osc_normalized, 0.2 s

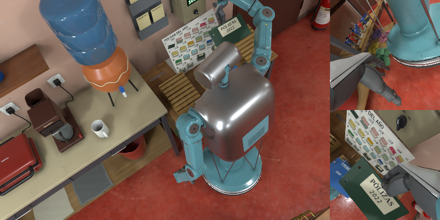R 494 -408 1045, -62 6 -78, 78 -8 -62, 0, tips 19 54 116, 22 66 127, 4 63 127. L 104 322 406, -8 12 -99, -57 81 14, 96, tips 15 12 123, 21 -106 124, 4 -106 125. Base. Camera -408 524 2327, 46 -18 -87, -62 -77 -17

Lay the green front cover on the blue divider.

[-0.117, 0.229, -0.076, 0.030, 0.177, -0.009, 1.00, 0.000, 0.000, 0.000, 0.000, 0.000, 0.000, 0.000, 0.000, 0.000, 0.000, 0.000, 0.000, 0.000, 0.000, 0.000, -1.00, 0.000, 0.000, 0.000, 0.000, 0.000, 0.000, 0.000, 0.000, 0.000, 0.000, 0.000, 0.000]
